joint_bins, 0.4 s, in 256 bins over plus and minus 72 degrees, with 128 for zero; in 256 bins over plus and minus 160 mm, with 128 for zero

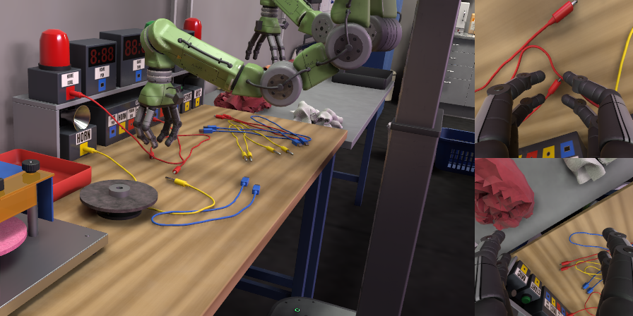R joints 29 -16 92 42 109 161 -70, 442 -399 189, 0 0 -100, -87 50 0, 126, tips 18 -74 147, 18 74 147, -18 74 147, -18 -74 147. L joints 12 -8 49 69 122 144 -5, 480 284 53, -2 1 -100, 44 90 0, 23, tips 19 19 147, 18 -20 147, -18 -20 146, -18 19 146. Torso joints 757. Base. Camera -148 1423 461, 32 -89 -32, -93 -37 9

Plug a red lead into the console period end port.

128 128 128 128 128 128 128 255 128 128 128 128 128 128 128 128 128 128 128 128 131 126 128 128 131 124 115 47 128 128 128 128 128 128 128 128 128 128 128 128 128 128 128 128
